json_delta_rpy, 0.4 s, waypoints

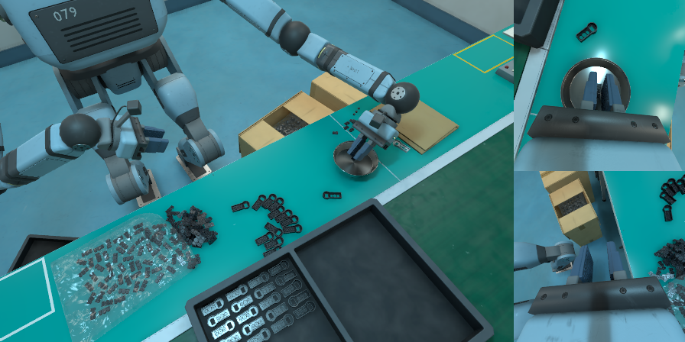R 485 -8 881, 8 81 -59, 99 -10 0, 26. L 742 423 807, 9 -72 -68, -99 -12 0, 11. Camera 1045 -44 1452, -50 27 -82, 52 85 -3

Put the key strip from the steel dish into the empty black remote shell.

{"right": {"position": {"x": 0.0, "y": 0.0, "z": 0.3}, "rotation": {"roll": -0.1, "pitch": 0.4, "yaw": -0.4}}, "left": {"position": {"x": 5.0, "y": -24.1, "z": 17.8}, "rotation": {"roll": 0.0, "pitch": 0.1, "yaw": 26.4}, "grip": 0.10}}
